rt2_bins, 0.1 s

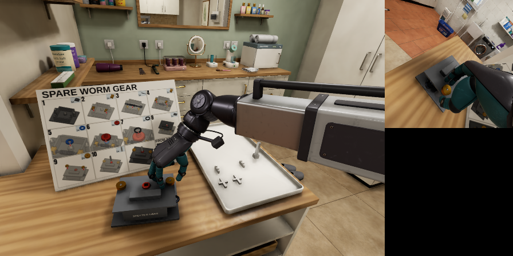R 347 546 907, 2 -1 -100, -48 88 -1, 37, tips 15 21 122, 24 73 123, 7 74 123, -9 31 78, -18 32 70. Base. Camera -37 476 1297, 87 3 -50, 6 -100 4

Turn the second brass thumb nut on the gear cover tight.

0 128 128 128 128 128 170 165 128 130 128 128 126 128 128 127 128 128 128 128 128 128 128 128 128 128
